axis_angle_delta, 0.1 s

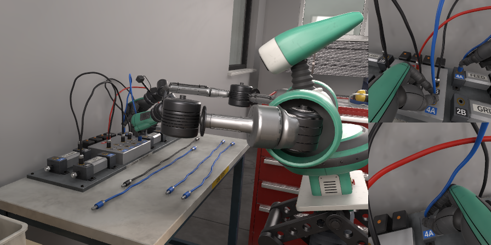R 806 -99 104, 25 52 -82, 87 -49 -5, 0, tips 15 38 125, 16 54 126, 7 43 69, -10 41 61, -21 40 55. L 684 -22 94, 35 -54 -77, -86 -50 -4, 0, tips 18 -39 125, 16 -56 126, 6 -43 70, -10 -41 62, -21 -40 56. Base. Camera 44 1060 413, 38 -90 -21, -92 -40 5

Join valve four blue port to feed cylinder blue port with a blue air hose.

right position: 0.1 0.0 0.0; rotation: -0.70 0.71 -0.03 0.3; gripper: 0.0; thumb: 0.1 1.7 -0.5; index: 0.3 -1.8 -0.7; middle: 0.0 0.0 0.0; ring: 0.0 0.0 0.0; little: 0.0 0.0 0.0
left position: 0.1 -0.1 0.4; rotation: -0.36 -0.35 -0.87 0.1; thumb: -0.3 -1.0 -0.3; index: 0.2 1.0 -0.3; middle: 0.0 0.0 -0.1; ring: 0.0 0.0 0.0; little: 0.0 0.0 0.0
base: 0.0 0.0 0.0
